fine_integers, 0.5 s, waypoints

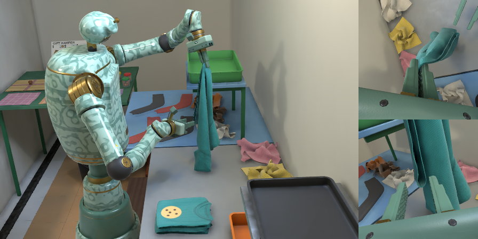R 425 4 256, 63 76 -18, 77 -64 -1, 35. L 516 59 501, 25 -31 -92, -76 52 -38, 3. Base. Camera 417 -1736 1027, -2 92 -40, 100 0 -5
42514,424,25572,-18684,-8695,-15551,3510,51562,5919,50058,-13664,26682,-6044,315,0,0,0

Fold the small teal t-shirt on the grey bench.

44898,3784,24728,-18519,-8710,-15448,3210,51611,5915,50085,-13665,26686,-6053,601,-2,4,0
